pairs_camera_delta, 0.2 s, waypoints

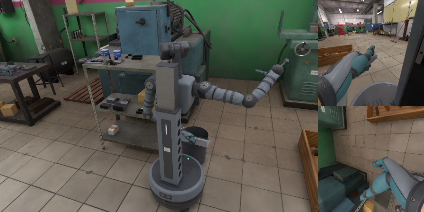R 699 -198 1471, -33 -26 91, 58 70 41, 96, tips 15 -12 123, 21 106 124, 4 106 125, -13 107 122, -28 104 102. L 227 309 1607, 4 96 -26, -83 18 54, 0, tips 65 -96 78, 22 -46 82, 5 -47 79, -11 -42 74, -29 -48 76. Camera 1510, -6 -88 -48

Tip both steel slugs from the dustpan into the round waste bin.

R: position x=+0 y=+0 z=+0 | L: position x=+1 y=-11 z=+0 rotation rx=-1.5 ry=-0.2 rz=+0.6 thumb thumb_x=-1 thumb_y=+1 thumb_z=+2 index index_x=+0 index_y=+1 index_z=-2 middle middle_x=+0 middle_y=+0 middle_z=-2 ring ring_x=+0 ring_y=+0 ring_z=-1 little little_x=+0 little_y=+1 little_z=-1
